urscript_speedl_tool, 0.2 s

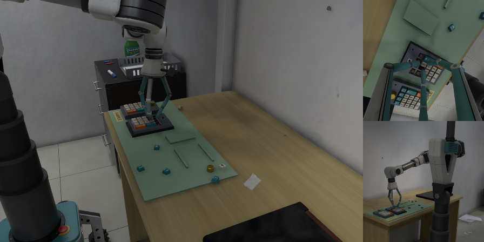R -112 477 944, -7 99 -15, -93 -12 -34, 23, tips 0 -18 199, 16 9 199, -15 9 199. Base. Camera 528, -1 47 88, 100 2 0

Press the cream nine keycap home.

speedl(in_tool([-0.011, 0.026, -0.019, 0.34, -0.31, 0.01]), a=5)
rq_move(234)
set_thumb([0.000, 0.010, 0.000])
set_index([-0.010, -0.005, 0.000])
set_middle([0.010, -0.005, 0.000])
set_base([0.000, 0.000, 0.00])
